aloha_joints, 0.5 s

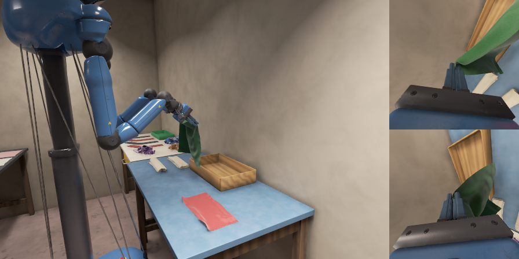R joints -15 -5 131 -3 -75 -70, 525 -106 373, 76 16 -63, -65 16 -74, 6. L joints -26 -4 134 -29 -78 120, 520 117 417, 85 11 -52, -51 -14 -85, 2. Torso joints 837. Base. Camera 92 -1197 541, 36 92 -17, 93 -37 -4
[-0.458, -0.061, 2.337, -0.508, -1.369, 2.093, 0.02, -0.265, -0.081, 2.283, -0.050, -1.316, -1.226, 0.06, 0.837, 0.000, 0.000, 0.000]

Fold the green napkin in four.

[-0.372, -0.122, 2.374, -0.331, -1.334, 1.890, 0.03, -0.394, -0.057, 2.344, -0.279, -1.453, -1.246, 0.01, 0.837, 0.000, 0.000, 0.000]
